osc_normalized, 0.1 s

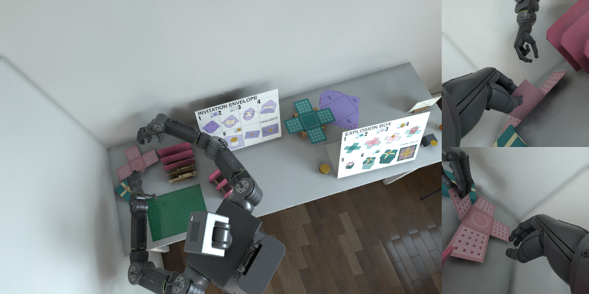R 689 -213 103, 9 9 -99, 76 64 13, 12, tips 12 27 105, 20 52 105, 5 51 105, -9 34 55, -18 33 50. L 630 -55 65, 50 -42 -76, -58 49 -65, 0, tips 13 -35 103, 18 -44 105, 5 -41 105, -8 -33 49, -18 -34 44. Base. Camera -34 38 1556, 24 -28 -93, -84 -54 -5

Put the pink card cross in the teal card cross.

[0.000, 0.003, -0.001, 0.000, 0.000, 0.000, 0.68, 0.000, 0.000, 0.000, 0.000, 0.000, 0.000, 0.000, 0.000, 0.000, 0.000, 0.000, 0.000, 0.000, 0.000, 0.000, 0.007, 0.015, 0.076, -0.011, -0.023, 0.000, 1.00, 0.000, 0.000, 0.000, 0.001, 0.006, -0.003, 0.000, 0.000, 0.000, 0.000, -0.006, -0.004, 0.000, 0.000, 0.000, 0.000, 0.000, 0.000]
